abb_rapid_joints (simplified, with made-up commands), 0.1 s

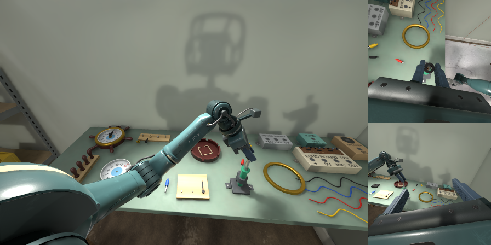R joints -6 25 65 144 -81 80 -40, 323 -340 378, 87 48 -7, 47 -80 37, 110. L joints 46 9 -29 91 -124 92 -29, 532 3 197, 19 -61 -77, -96 -30 0, 25. Torso joints 399. Base. Head 28 34. Camera 108 42 567, 73 39 -55, 47 -88 0
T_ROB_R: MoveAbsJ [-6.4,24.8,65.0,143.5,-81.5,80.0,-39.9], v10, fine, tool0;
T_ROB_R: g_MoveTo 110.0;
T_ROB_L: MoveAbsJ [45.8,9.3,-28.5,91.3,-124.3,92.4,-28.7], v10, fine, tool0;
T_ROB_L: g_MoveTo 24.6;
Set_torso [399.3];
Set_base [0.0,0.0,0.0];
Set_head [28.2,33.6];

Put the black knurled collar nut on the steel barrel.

T_ROB_L: MoveAbsJ [45.7,9.3,-28.6,91.3,-124.3,92.3,-28.8], v10, fine, tool0;
T_ROB_L: g_MoveTo 0.0;
Set_base [-0.1,0.0,0.0];
